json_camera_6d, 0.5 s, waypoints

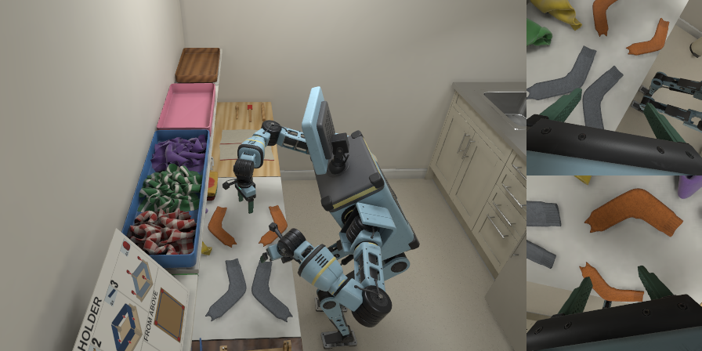R -79 132 1737, 0 79 62, -51 -53 68, 81. L 53 300 1454, -20 39 90, 92 -24 31, 110. Base. Camera 1348, 2 -78 -62
{"right": {"position": [-0.079, 0.132, 1.737], "rotation": [-0.859, 0.317, -0.403, -0.513, -0.528, 0.677], "gripper": 0.081}, "left": {"position": [0.053, 0.300, 1.454], "rotation": [-0.333, -0.892, 0.307, 0.921, -0.237, 0.310], "gripper": 0.110}, "base": [0.000, 0.000, 0.000]}

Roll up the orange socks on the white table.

{"right": {"position": [-0.125, 0.202, 1.740], "rotation": [-0.865, 0.305, -0.399, -0.502, -0.532, 0.682], "gripper": 0.062}, "left": {"position": [0.053, 0.300, 1.454], "rotation": [-0.332, -0.892, 0.306, 0.921, -0.237, 0.310], "gripper": 0.110}, "base": [0.000, 0.000, 0.000]}
